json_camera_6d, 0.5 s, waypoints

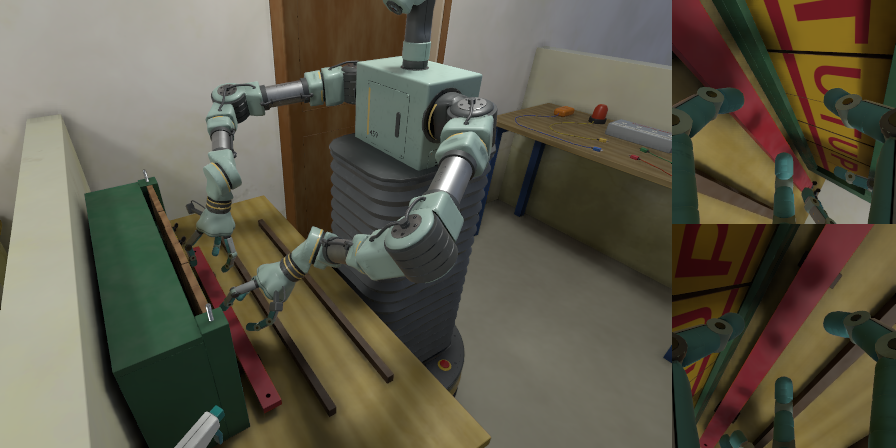R -328 95 1043, -24 88 40, 82 -4 57, 73, tips 0 -44 146, 39 22 147, -39 22 147. L -219 193 899, -77 60 23, -49 -32 -81, 74, tips 0 45 147, 39 -22 147, -39 -22 147. Base. Camera 764, 0 -84 -55
{"right": {"position": [-0.328, 0.095, 1.043], "rotation": [-0.523, -0.466, 0.714, 0.819, -0.041, 0.573], "gripper": 0.073, "thumb": [0.000, -0.044, 0.146], "index": [0.039, 0.022, 0.147], "middle": [-0.039, 0.022, 0.147]}, "left": {"position": [-0.219, 0.193, 0.899], "rotation": [0.414, 0.735, -0.537, -0.487, -0.319, -0.813], "gripper": 0.074, "thumb": [0.000, 0.045, 0.147], "index": [0.039, -0.022, 0.147], "middle": [-0.039, -0.022, 0.147]}, "base": [0.000, 0.000, 0.000]}

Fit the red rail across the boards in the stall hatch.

{"right": {"position": [-0.331, 0.126, 1.073], "rotation": [-0.523, -0.466, 0.714, 0.833, -0.104, 0.543], "gripper": 0.074, "thumb": [0.000, -0.045, 0.146], "index": [0.039, 0.022, 0.147], "middle": [-0.039, 0.022, 0.147]}, "left": {"position": [-0.213, 0.218, 0.904], "rotation": [0.506, 0.575, -0.644, -0.745, -0.085, -0.661], "gripper": 0.074, "thumb": [0.000, 0.045, 0.147], "index": [0.039, -0.022, 0.147], "middle": [-0.040, -0.023, 0.147]}, "base": [0.000, 0.000, 0.000]}
